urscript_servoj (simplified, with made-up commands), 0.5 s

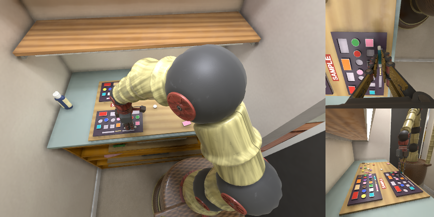R joints -31 -1 33 107 4 39 -55, 429 250 65, 2 6 -100, -99 12 -1, 9. Torso joints 152. Camera 42 175 780, 52 -15 -84, -28 -96 0
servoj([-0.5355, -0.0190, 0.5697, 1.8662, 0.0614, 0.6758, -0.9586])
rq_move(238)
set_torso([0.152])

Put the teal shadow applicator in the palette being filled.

servoj([-0.5601, -0.0018, 0.5730, 1.8518, 0.0850, 0.6612, -0.9000])
rq_move(243)
